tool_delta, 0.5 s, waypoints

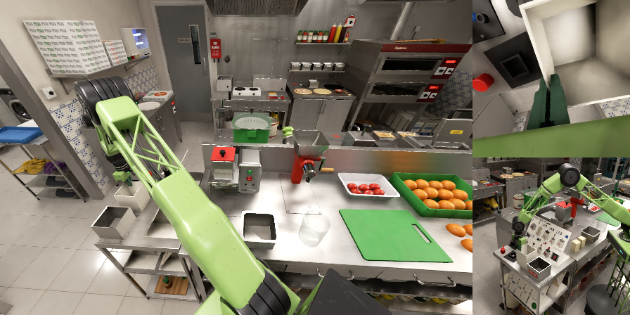R -618 762 738, 0 100 0, -6 0 -100, 2. Camera 871, 0 60 80, 100 0 0

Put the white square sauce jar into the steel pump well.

R500509384500500500498
